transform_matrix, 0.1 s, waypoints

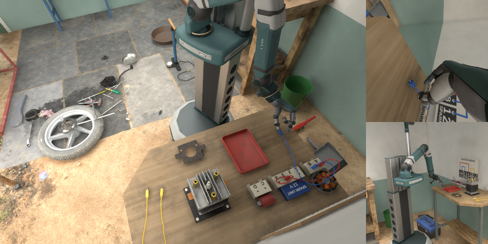R 131 563 863, 56 46 -69, -62 78 2, 12, tips 15 28 124, 15 66 125, 6 44 74. Base. Camera 760 624 1631, -38 -43 -82, -71 71 -5
matrix: -0.551 -0.619 0.559 0.131 -0.418 0.785 0.458 0.563 -0.723 0.019 -0.691 0.863; gripper: 0.012; thumb: 0.015 0.028 0.124; index: 0.015 0.066 0.125; middle: 0.006 0.044 0.074
base: 0.000 0.000 0.000

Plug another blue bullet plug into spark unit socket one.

matrix: -0.517 -0.640 0.567 0.128 -0.428 0.768 0.477 0.559 -0.741 0.004 -0.671 0.860
base: 0.000 0.000 -0.001
